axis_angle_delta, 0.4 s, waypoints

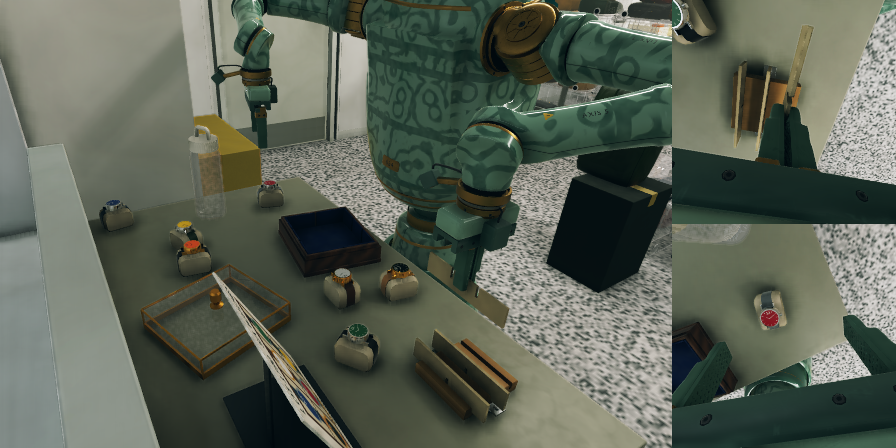R 367 -242 176, -1 0 -100, -28 -96 1, 110. L 322 398 141, 1 0 -100, -100 3 -1, 3. Base. Camera 782 761 539, -47 -73 -49, -85 52 3

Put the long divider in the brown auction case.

right position: 0.0 0.0 0.0
left position: 3.4 -16.4 0.4; rotation: -0.03 0.02 -1.00 3.9; gripper: 0.0
base: 0.0 0.0 0.0
